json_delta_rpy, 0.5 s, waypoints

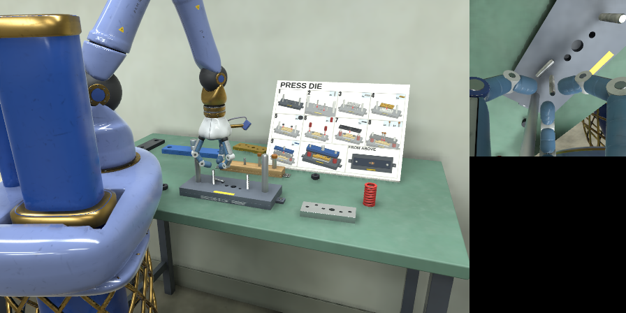R 216 -252 75, 0 1 -100, -96 28 0, 27, tips 0 -22 133, 18 11 132, -19 11 133. Base. Camera -790 -335 469, 94 3 -34, 2 -100 -3

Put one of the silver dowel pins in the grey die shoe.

{"arm": {"position": {"x": 1.2, "y": 0.4, "z": -53.1}, "thumb": {"thumb_x": 0.0, "thumb_y": 0.1, "thumb_z": 0.1}, "index": {"index_x": 1.0, "index_y": 0.7, "index_z": -0.2}, "middle": {"middle_x": -0.9, "middle_y": 0.1, "middle_z": 0.0}}}
